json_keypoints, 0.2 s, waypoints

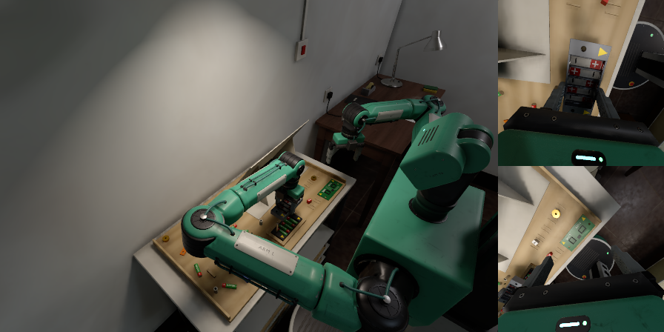R 355 -330 196, 1 0 -100, -69 -73 -1, 110. L 434 -21 122, 0 1 -100, -100 6 0, 57. Camera 137 567 882, 47 -59 -65, -79 -62 -1
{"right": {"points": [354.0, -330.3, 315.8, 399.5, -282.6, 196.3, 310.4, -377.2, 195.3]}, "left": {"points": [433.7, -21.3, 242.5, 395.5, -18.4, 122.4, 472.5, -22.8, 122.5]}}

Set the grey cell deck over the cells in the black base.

{"right": {"points": [354.1, -330.3, 315.7, 399.5, -282.6, 196.2, 310.5, -377.4, 195.3]}, "left": {"points": [422.8, -10.9, 239.7, 387.7, -8.3, 119.6, 458.8, -12.3, 119.8]}}
